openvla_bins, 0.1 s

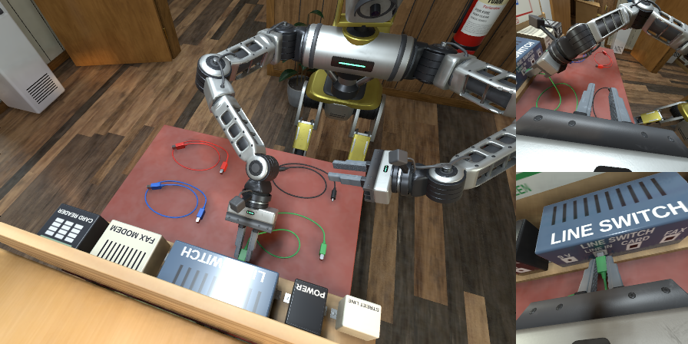R -34 193 655, -22 97 12, -95 -24 21, 17. L 181 -3 638, -84 -11 54, 43 -75 50, 27. Base. Camera 702, -4 -57 -82

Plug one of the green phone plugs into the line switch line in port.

128 128 128 128 128 128 0 128 128 128 128 128 128 62 128 128 128
